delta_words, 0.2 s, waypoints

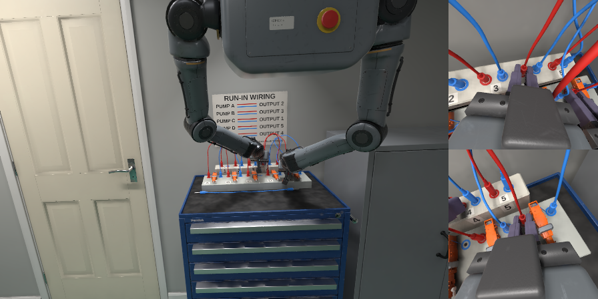R 315 403 1126, 19 57 80, 97 0 -24, 13. L 198 368 1201, 31 57 76, 92 1 -38, 13. Base. Camera 463, -1 23 97, 100 5 0

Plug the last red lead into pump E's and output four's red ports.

R near 1 tipaway 0 open 15 L left 1 down 2 near 1 tipaway 0 open 15 B500500500
